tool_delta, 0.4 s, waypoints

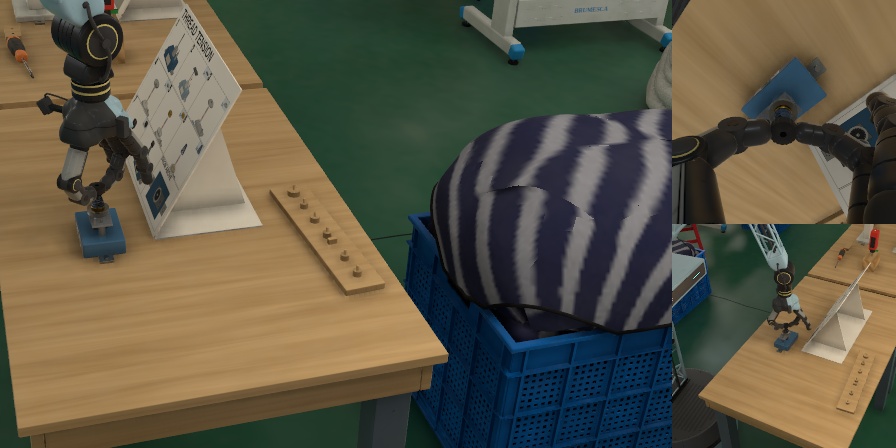R -343 861 1504, 0 100 1, 44 -1 90, 20, tips 0 -24 157, 30 95 177, 0 20 159, -30 95 176. Camera 952, 3 51 86, 100 -6 0

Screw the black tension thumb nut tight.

R501500500500500526484t500511494i500500500m500483492r500500500
